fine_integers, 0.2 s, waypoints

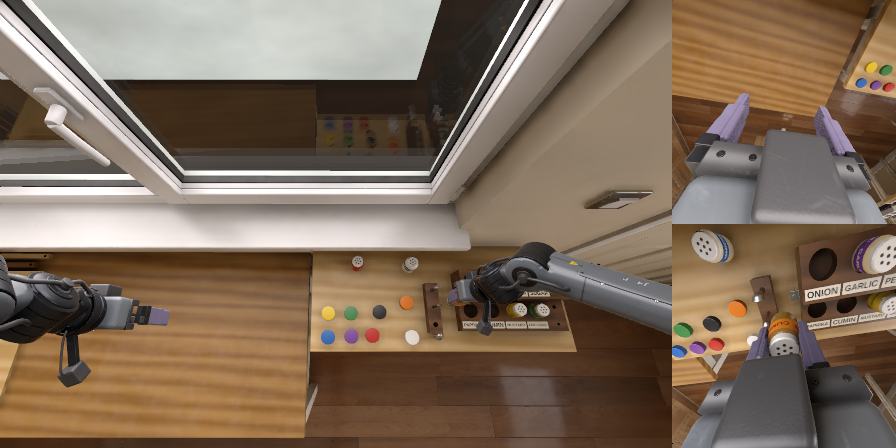R 325 -344 161, 0 0 -100, 1 -100 0, 40. L 254 388 386, 0 0 -100, 0 -100 0, 94. Base. Head 0 69. Camera 216 0 987, 36 0 -93, 0 -100 0
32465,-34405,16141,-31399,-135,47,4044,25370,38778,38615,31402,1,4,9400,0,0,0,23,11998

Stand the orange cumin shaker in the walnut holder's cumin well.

31277,-40606,16141,-31414,-108,27,2941,25366,38784,38616,31415,1,-1,9400,5,-22,-1,25,11998
